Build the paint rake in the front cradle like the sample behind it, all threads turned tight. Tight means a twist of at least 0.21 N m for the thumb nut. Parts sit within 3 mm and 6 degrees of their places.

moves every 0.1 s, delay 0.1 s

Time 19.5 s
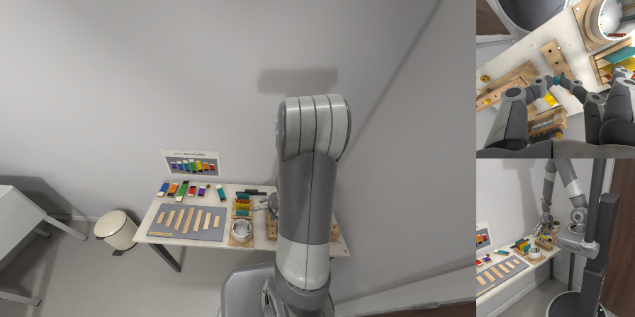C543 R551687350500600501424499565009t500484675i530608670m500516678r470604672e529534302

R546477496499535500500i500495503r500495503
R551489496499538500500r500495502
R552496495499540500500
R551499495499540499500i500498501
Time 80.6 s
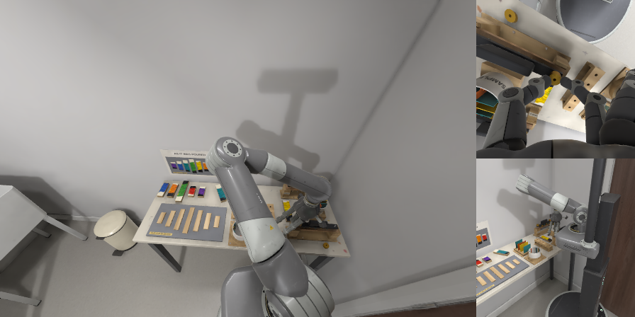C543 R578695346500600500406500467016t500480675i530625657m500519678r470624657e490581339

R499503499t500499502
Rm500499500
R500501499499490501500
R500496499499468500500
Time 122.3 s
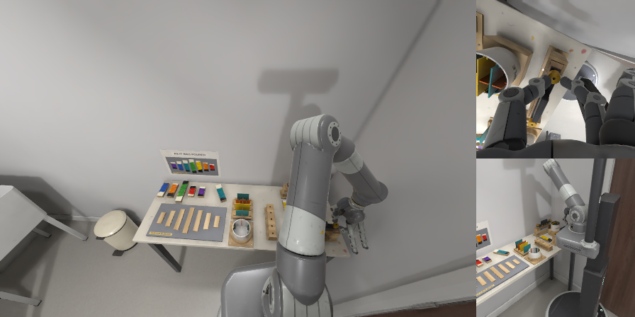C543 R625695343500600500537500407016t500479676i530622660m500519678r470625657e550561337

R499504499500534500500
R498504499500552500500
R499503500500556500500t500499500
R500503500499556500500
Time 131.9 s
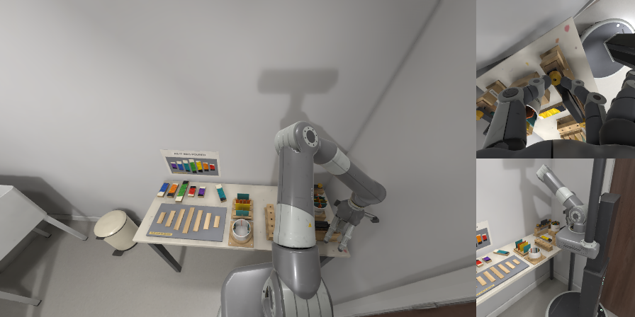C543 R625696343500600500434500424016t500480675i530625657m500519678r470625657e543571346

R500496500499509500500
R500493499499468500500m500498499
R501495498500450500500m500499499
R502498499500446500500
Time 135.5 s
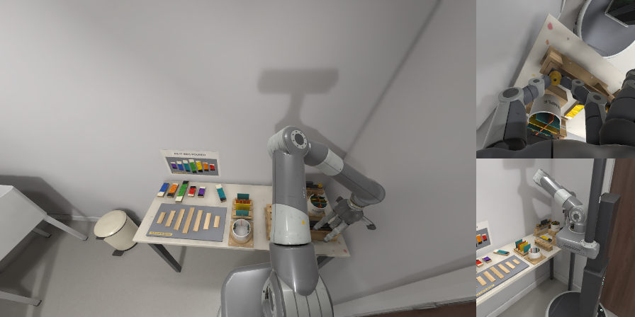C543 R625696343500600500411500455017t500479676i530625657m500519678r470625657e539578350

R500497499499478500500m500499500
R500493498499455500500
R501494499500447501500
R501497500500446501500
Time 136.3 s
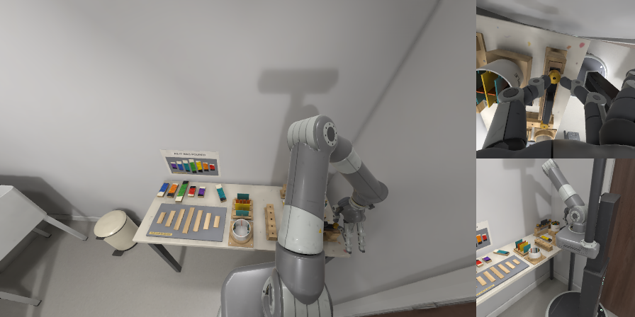C543 R625694343500600500519500402016t500479676i530625657m500518678r470625657e549562338

R500506500500493500500
R498504500500534500500
R498504500500552500500
R499504500500556500500
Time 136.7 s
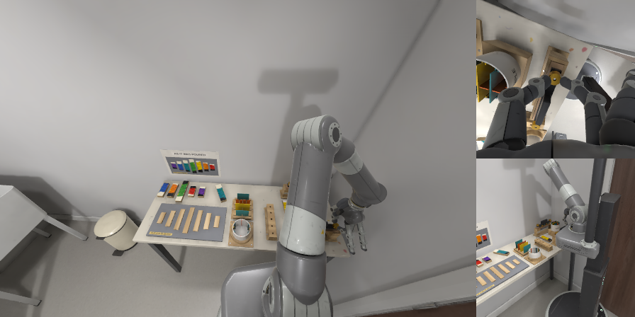C543 R625696343500600500513500401016t500479676i530625657m500519678r470625657e551561337

R500503500500556500500
R499503500499556500500
R499502500499556500500
R500500500500548500500
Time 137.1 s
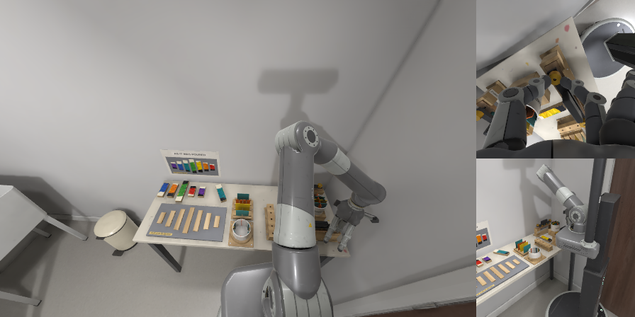C543 R625696343500600500427500432016t500479676i530625657m500519678r470625657e541574347

R500496500500509500500
R501494499500468500500
R501495498500450500500
R501497499500446500500
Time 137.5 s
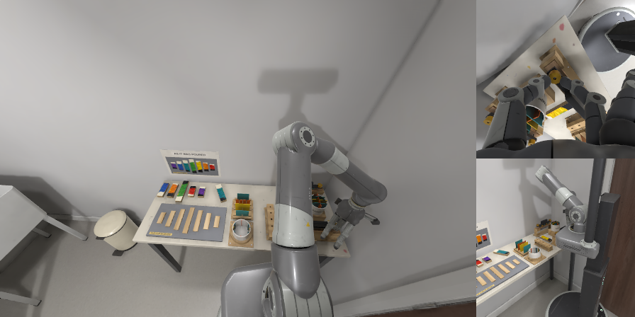C543 R625694343500600500439500421016t500479676i530625657m500518678r470625657e541572346

R501499500500446500500
R501500500500446500500
R501504500500446500500
R500507501500454500500
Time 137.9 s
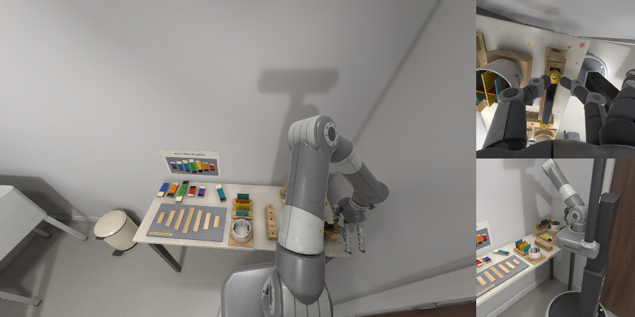C543 R625694342500600500519500402016t500479676i530625657m500518678r470625657e549562338

R500506501500493500500
R499504500500534500500
R498504500500552500500
R499504500499556500500
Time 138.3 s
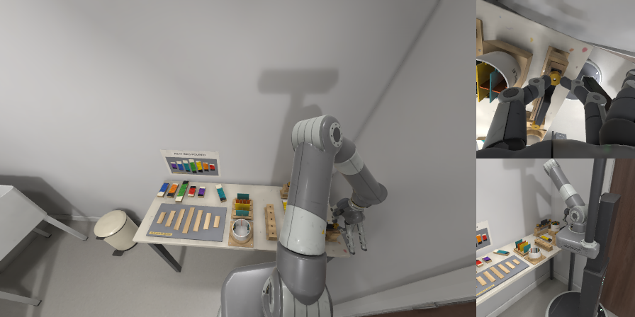C543 R625696343500600500513500401016t500479676i530625657m500519678r470625657e552561337

R500503499499556500500
R499503500499556500500
R499502500500556500500
R500500500500548500500
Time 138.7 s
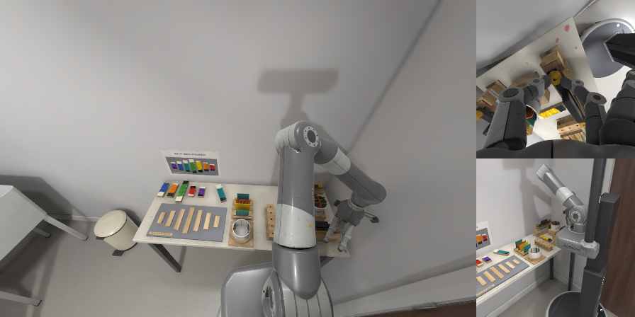C543 R625696343500600500434500424016t500479676i530625657m500519678r470625657e543571345

R500496499499509500500
R501493499499468500500
R501495499500450500500
R501498499500446500500
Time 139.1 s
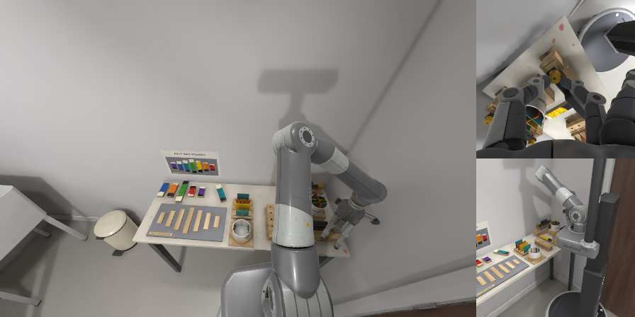C543 R625694343500600500448500415016t500479676i530625657m500519678r470625657e543569344

R501499500500446500500
R501500500500447500500
R501504500500447500500
R500507500500454500500
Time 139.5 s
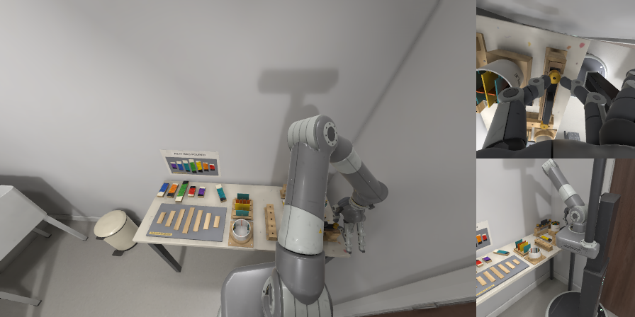C543 R625694343500600500519500402016t500479676i530625657m500518678r470625657e549562338

R500506500500492500500
R499504500500534500500
R498504500500553500500
R499504500500556500500
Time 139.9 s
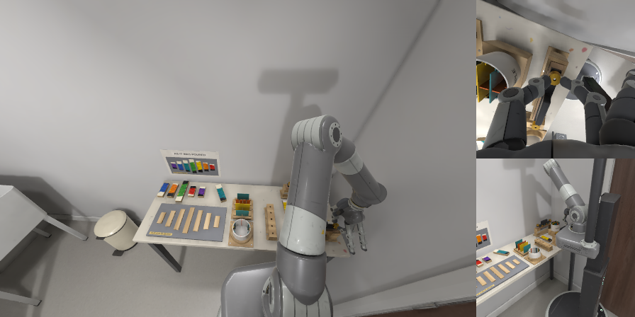C543 R625696343500600500513500401016t500479676i530625657m500519678r470625657e551561337

R500504500500556500500
R500503500499556500500
R499503500499555500500
R499503500500552500500
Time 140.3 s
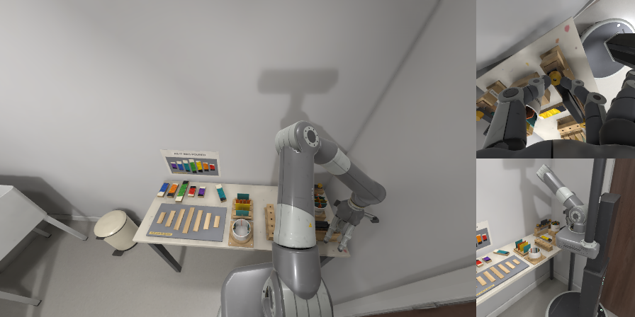C543 R625696343500600500427500432017t500479676i530625657m500519678r470625657e541574347

R499503500500533500500
R500503500
hold
hold
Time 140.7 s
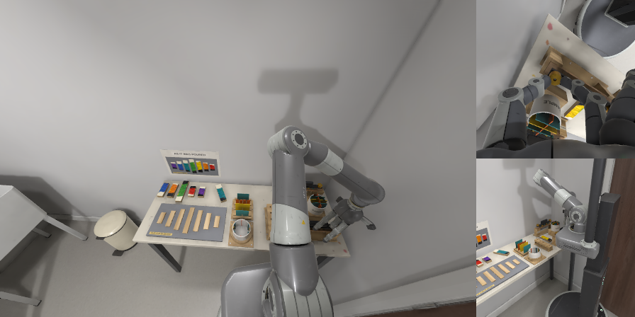C543 R625696343500600500411500455017t500479676i530625657m500519678r470625657e539578350

R500497499500478501500m500498500e507485491
R500493499500455501500
R501494499500447500500t500501500
R501497500500446500500m500501500
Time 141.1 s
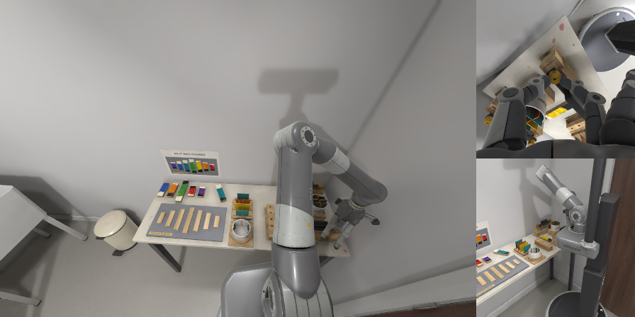C543 R624694343500600500439500420016t500479676i530625657m500518678r470625657e542572346

R500499500500446500500m500501500
R501500500500447500500
R501503499500447500500
R501507500500454500500
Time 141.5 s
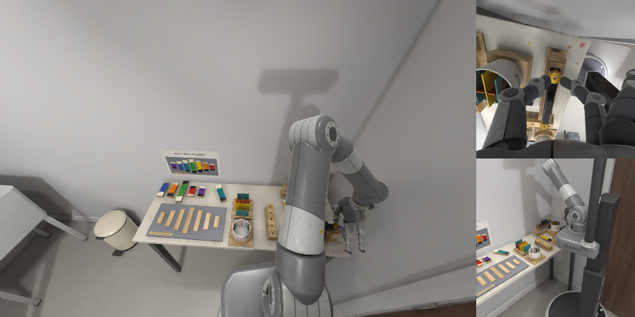C543 R625694343500600500519500402016t500479676i530625657m500519678r470625657e549561337

R500507500500492500500
R499504500500534500500
R498504500500553500500t500499500
R499504500499556500500
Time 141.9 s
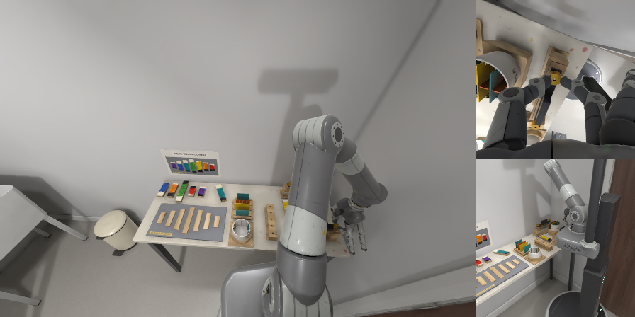C543 R625696343500600500513500401016t500480676i530625657m500519678r470625657e552561336

R500503499499556500500
R500503500499556500500m500499500
R499502500500556500500
R500500500500548500500t500498501
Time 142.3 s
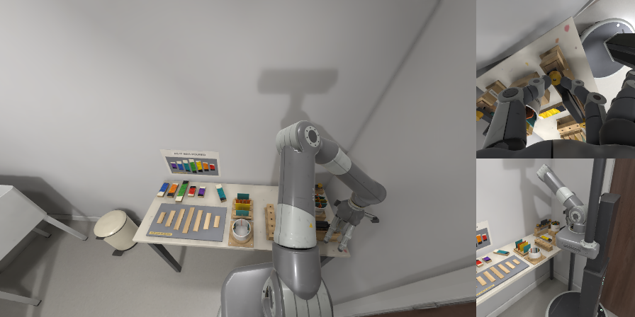C543 R625696343500600500427500432016t500480675i530625657m500519678r470625657e542573347

R500496500499509500500
R500493499499468500500
R501494499500450500500
R501498499501446500500t500501500
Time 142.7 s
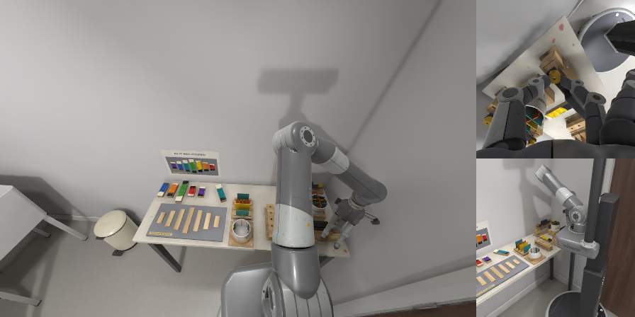C543 R624694343500600500448500415017t500478676i530625657m500519678r470625657e543569344

R501500500500446500500
R501500500500446500500
R501503500500446500500
R501507500500454500500
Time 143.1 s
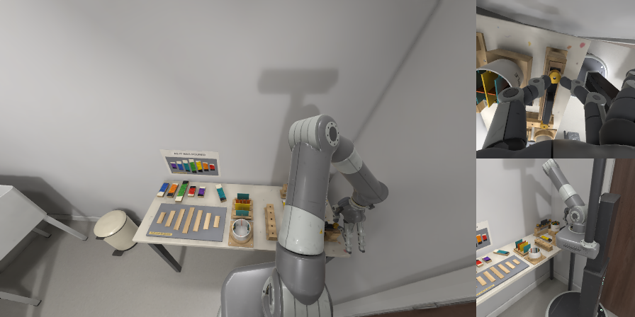C543 R625694343500600500529500404016t500479676i530625657m500518678r470625657e552559335

R500507500500493500500
R499504500500534500500
R498504500500552500500
R499504500500556500500
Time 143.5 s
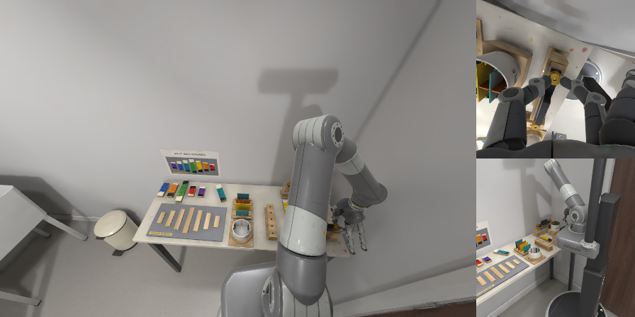C543 R625696343500600501503501400015t500480675i530625657m500519678r470625657e550563338

R500503500499556500500t500499501
R500503500499556500500t500498501
R499502500499556500500
R500500500500548500500
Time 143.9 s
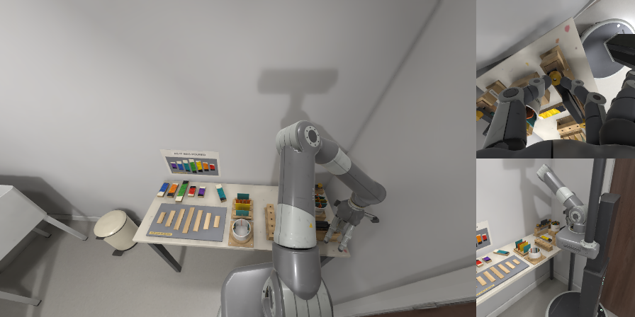C543 R625696343500600500435500424016t500480675i530625657m500519678r470625657e544570345

R501497500500510500500t500498501m500499499
R500493499500468500500
R501494499500450500500
R501498499500446500500t500501500
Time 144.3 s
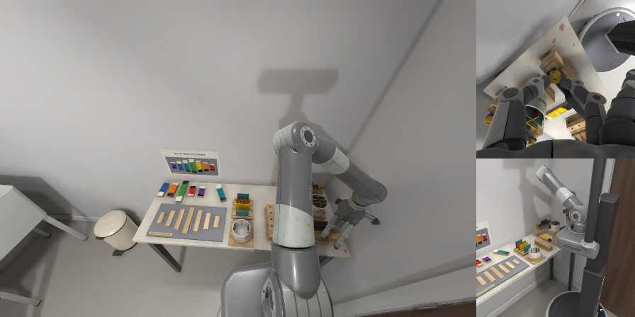C543 R624694343500600500439500420016t500478676i530625657m500518678r470625657e541572346

R501500500500446500500m500501501e519475479
R501500500500446500500
R501503500500446500500
R500507500500454500500
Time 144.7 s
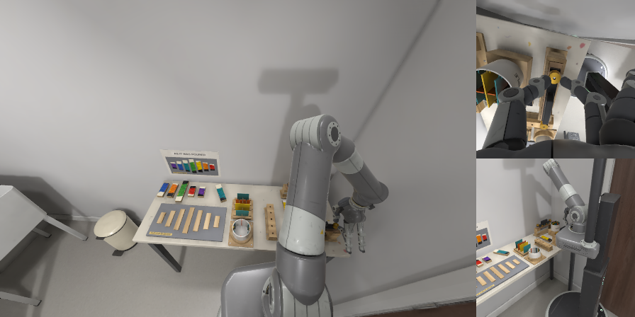C543 R625695343500600500529500404016t500479676i530625657m500519678r470625657e552559335

R500507501500493500500
R499504500500535500500
R498504499499553500500
R499504500499556500500t500499500
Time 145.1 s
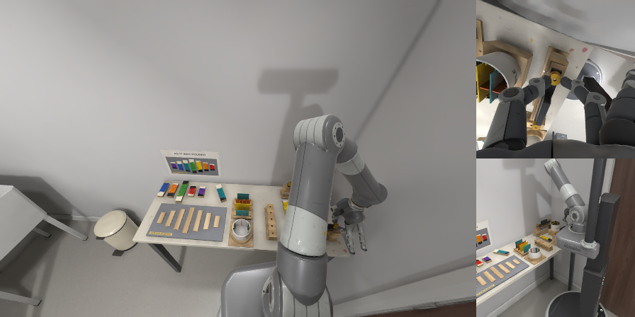C543 R625696343500600500502500400016t500480676i530625657m500519679r470625657e550563338

R500504500500556500500m500499499
R499503500500555500500
R499503500499556500500t500498501m500498499
R500503500499552500500
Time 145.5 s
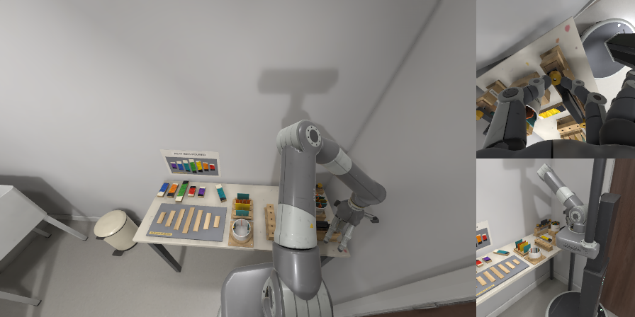C543 R624696343500600500427500432016t500480675i530625657m500519678r470625657e542573347

R500503500500532500500
R500503499500512500500
Rm500498500
hold
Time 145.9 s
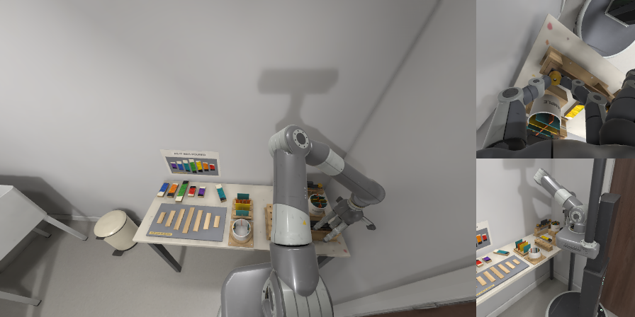C543 R625696343500600500411501455016t500480675i530625657m500519678r470625657e539577349

R500502499499497500500t500498502
R500497499499477501500
R501493499500457501500m500498500
R501494499500448500500m500499500
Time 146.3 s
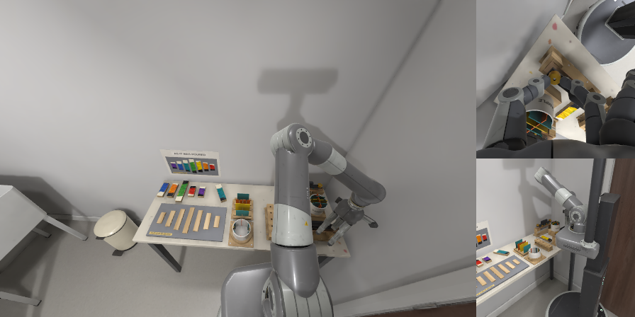C543 R624695343500600500425500434017t500478677i530625657m500518678r470625657e540575348

R501497499500446500500t500501499m500501500
R500499501500446500500
R501500501500447500500t500502499
R501504500500447500500
